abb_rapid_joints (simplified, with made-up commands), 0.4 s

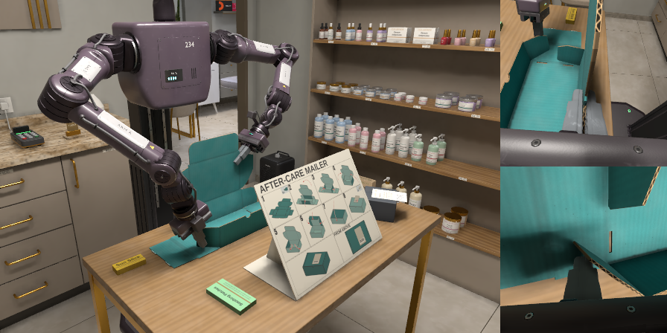R joints 73 47 -117 93 -36 1 -47, 421 -159 832, 0 36 -93, 0 93 36, 0. L joints 46 79 -87 128 -28 14 36, 290 96 990, -2 -81 -59, -100 1 1, 3. Torso joints 852. Base. Camera 1246 -743 1454, -68 64 -36, 69 73 0
T_ROB_R: MoveAbsJ [72.5,46.6,-116.8,93.2,-36.3,1.0,-47.1], v10, fine, tool0;
T_ROB_R: g_MoveTo 0.0;
T_ROB_L: MoveAbsJ [46.5,79.1,-87.4,128.0,-28.3,14.4,35.6], v10, fine, tool0;
T_ROB_L: g_MoveTo 2.6;
Set_torso [851.9];
Set_base [0.0,0.0,0.0];

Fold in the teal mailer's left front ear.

T_ROB_R: MoveAbsJ [67.7,44.8,-114.8,95.0,-30.7,0.4,-46.1], v150, fine, tool0;
T_ROB_L: MoveAbsJ [46.3,79.1,-87.5,127.9,-27.9,14.0,35.9], v10, fine, tool0;
T_ROB_L: g_MoveTo 0.0;
Set_base [-0.1,-0.1,0.0];
